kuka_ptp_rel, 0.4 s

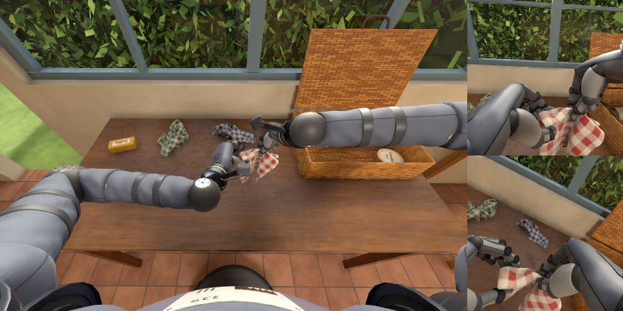R joints 96 45 -108 124 47 -61 99, 497 -88 252, 0 26 -97, 100 0 0, 1, tips 14 33 125, 20 49 125, 4 50 125, -12 48 122, -27 49 109. L joints 58 30 -92 128 -12 -80 129, 474 -33 246, 43 -60 -67, -90 -29 -31, 23, tips 15 -26 125, 21 -63 126, 4 -65 126, -13 -63 122, -28 -64 109. Torso joints 788. Base. Head 0 52. Camera 125 0 692, 62 0 -79, 0 -100 0

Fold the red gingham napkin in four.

R: GRIP(0.0)
L: GRIP(6.1)
L: SET_thumb({thumb_x 0.1, thumb_y -5.6, thumb_z 0.1})
L: SET_index({index_x 0.0, index_y 7.4, index_z 0.2})
L: SET_middle({middle_x 0.0, middle_y 8.1, middle_z 0.1})
L: SET_ring({ring_x 0.0, ring_y 7.7, ring_z 0.1})
L: SET_little({little_x -0.4, little_y 6.5, little_z 0.0})
